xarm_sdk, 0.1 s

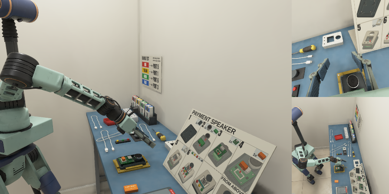R 617 222 919, 56 45 -70, 62 -79 0, 81. Base. Camera 898 -672 1348, -30 93 -22, 95 31 0
arm.set_servo_cartesian([617.1, 222.4, 918.9, -179.7, -45.8, 38.0])
arm.set_gripper_position(496)
base.move(0.0, 0.0, 0.0)

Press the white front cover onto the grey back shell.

arm.set_servo_cartesian([650.5, 261.3, 918.9, -180.0, -46.3, 37.2])
arm.set_gripper_position(637)
